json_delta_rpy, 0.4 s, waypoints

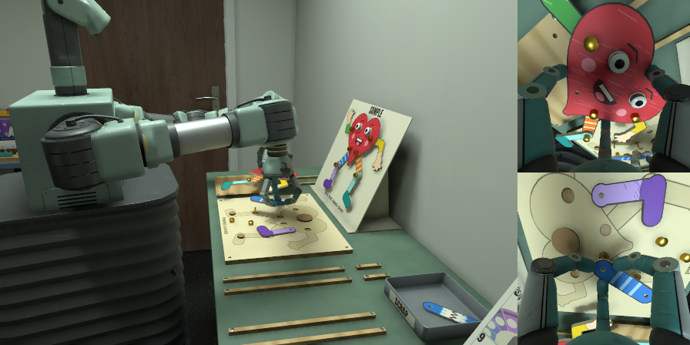R 530 29 39, 1 -12 -99, -78 62 -9, 28, tips 0 -22 131, 21 11 132, -19 9 131. L 611 290 58, 0 0 -100, 98 -21 0, 119, tips 0 71 147, 58 -29 148, -59 -30 147. Base. Camera 118 -885 477, 33 89 -32, 94 -35 0

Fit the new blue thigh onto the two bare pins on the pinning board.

{"right": {"position": {"x": 0.5, "y": -1.5, "z": -27.4}, "rotation": {"roll": -0.7, "pitch": -0.2, "yaw": 0.5}, "grip": 0.10, "thumb": {"thumb_x": 0.0, "thumb_y": 1.1, "thumb_z": -0.7}, "index": {"index_x": -5.2, "index_y": -1.7, "index_z": -2.5}, "middle": {"middle_x": 4.6, "middle_y": -1.3, "middle_z": -2.3}}, "left": {"position": {"x": 0.1, "y": -0.3, "z": 0.5}, "rotation": {"roll": 0.2, "pitch": -0.1, "yaw": 0.1}, "grip": 0.73, "thumb": {"thumb_x": 1.0, "thumb_y": -16.0, "thumb_z": 2.0}, "index": {"index_x": -15.9, "index_y": 13.4, "index_z": 1.1}, "middle": {"middle_x": 11.9, "middle_y": 9.1, "middle_z": 0.3}}, "base": {"forward": -0.2, "left": 0.0, "turn_left": 0.0}}
